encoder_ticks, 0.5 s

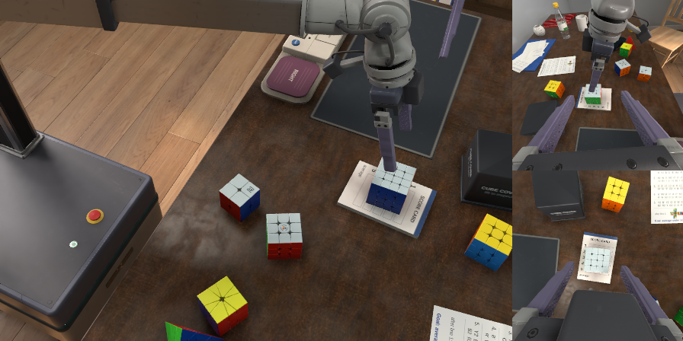R joints -18 227 227 -5 -75 18, 928 100 901, 27 0 -96, 2 -100 0, 80. L joints 17 228 234 54 -98 84, 899 228 990, 9 -80 -59, -99 -11 0, 80. Torso joints 642. Camera 962 -490 1573, -26 54 -80, 90 43 0
1839,227,227,1992,1198,2253,80,2239,228,234,2658,932,3002,80,642

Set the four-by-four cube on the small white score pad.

done
